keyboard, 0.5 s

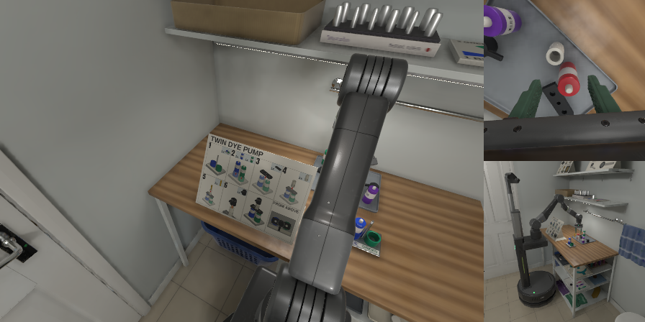R 415 663 633, 0 100 -1, -94 0 -34, 62. Base. Head 29 43. Camera 781, 0 68 73, 100 0 0

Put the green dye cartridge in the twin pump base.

> d6 f28 w112 e7
